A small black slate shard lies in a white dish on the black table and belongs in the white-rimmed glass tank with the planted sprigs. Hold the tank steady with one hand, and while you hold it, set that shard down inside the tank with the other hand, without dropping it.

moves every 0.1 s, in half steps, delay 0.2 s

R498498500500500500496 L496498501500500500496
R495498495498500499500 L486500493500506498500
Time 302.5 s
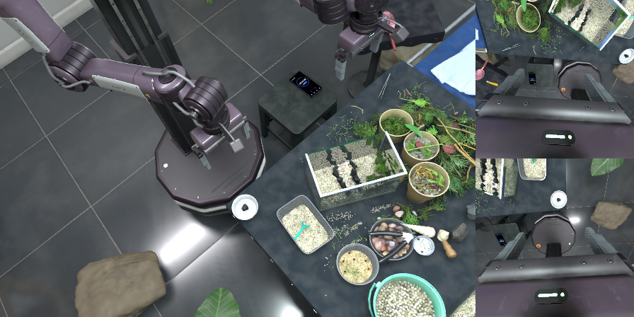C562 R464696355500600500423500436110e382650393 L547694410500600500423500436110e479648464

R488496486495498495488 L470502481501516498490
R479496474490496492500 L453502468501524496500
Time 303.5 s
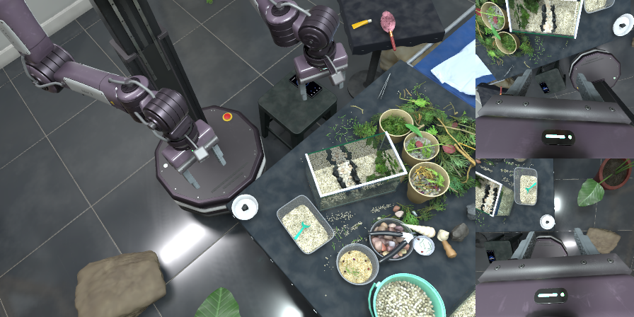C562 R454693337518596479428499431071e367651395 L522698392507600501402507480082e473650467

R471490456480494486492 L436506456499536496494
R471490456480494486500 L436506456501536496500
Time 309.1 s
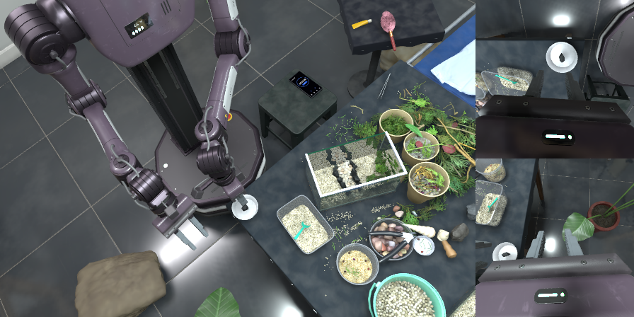C562 R438743311546574452434493425036e357704410 L462760348517598488447519583039e465701443

R500524502e503542497 L499526502e501540498
R499516502e504530499 L500518502e501528498
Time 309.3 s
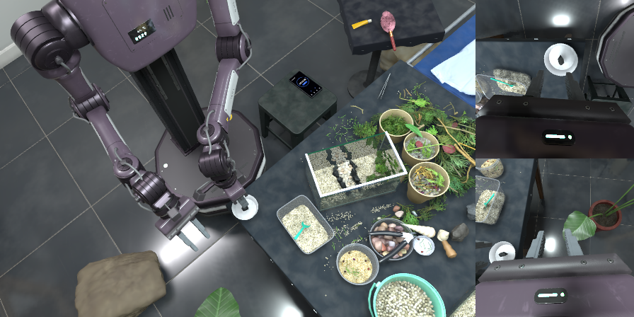C562 R438748312546574452434493425036e357708410 L462765348517598488447519583039e465705443

R500508502
R500502502
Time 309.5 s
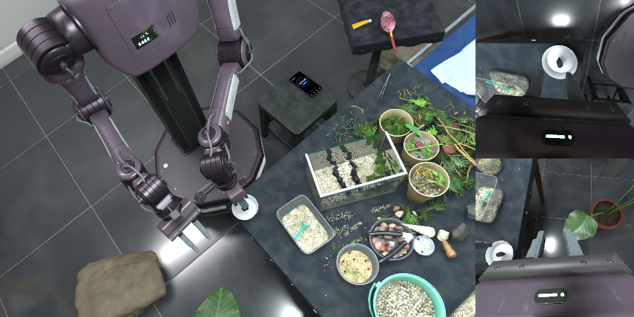C562 R438752312546574452434493425036e357713410 L462769348517598488447519583039e465710443

hold
hold
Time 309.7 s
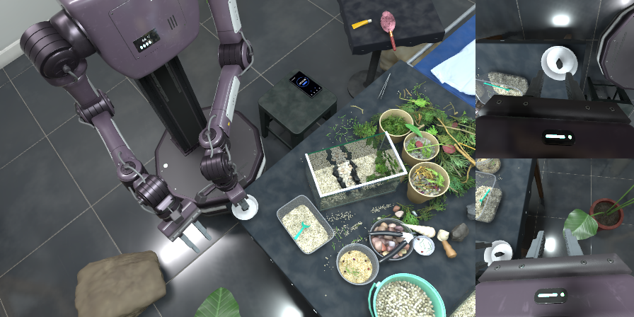C562 R438752311546574452434493425036e358714410 L462770348517598488447519583039e466711443

hold
hold
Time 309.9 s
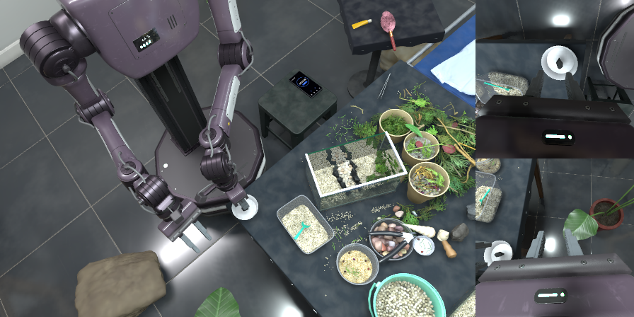C562 R438753311546574452434493425036e358714410 L462770348517598488447519583039e466711443

Le508500500
hold
Le512498499
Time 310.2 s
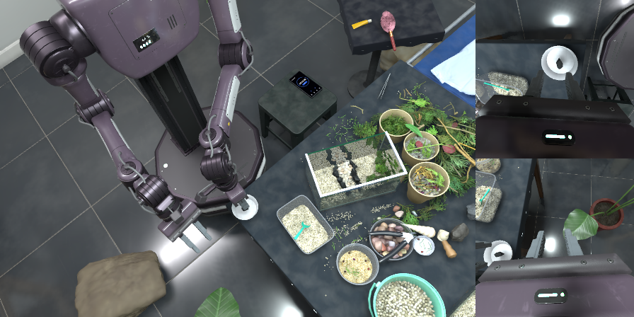C562 R438753311546574452434493425036e358714410 L462770348517598488447519583039e465711443

hold
L500502502500500500495
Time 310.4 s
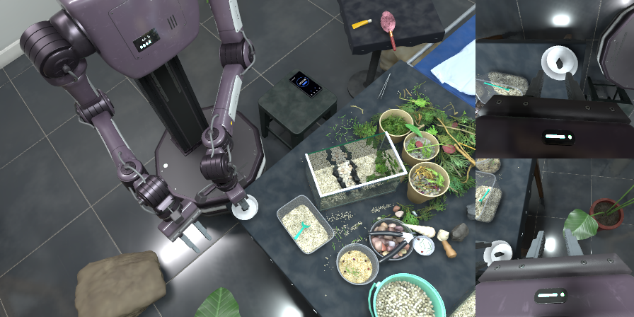C562 R438753311546574452434493425036e358714410 L462770348517598488447519583039e467711444

L499514502498496500500e505498495
L497526503498492500500
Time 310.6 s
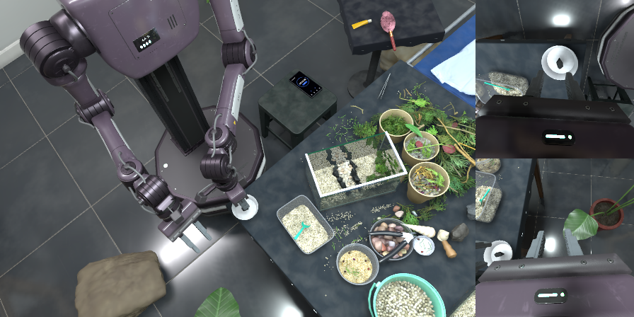C562 R438753311546574452434493425036e358714410 L462770348518598488447519583039e468711444

L497538503499490502500
L496540501499490502500
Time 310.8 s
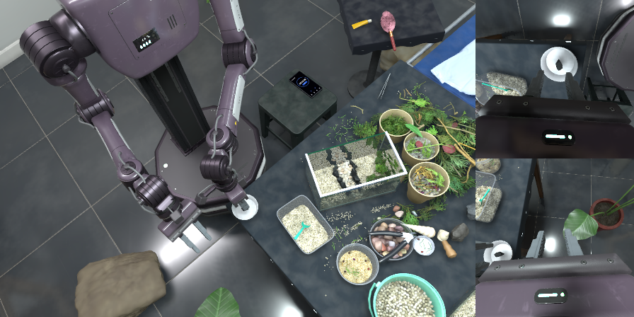C562 R438753311546574452434493425036e358714410 L462772348518598488445520581039e469711443

L498536500498494500500
L498530500
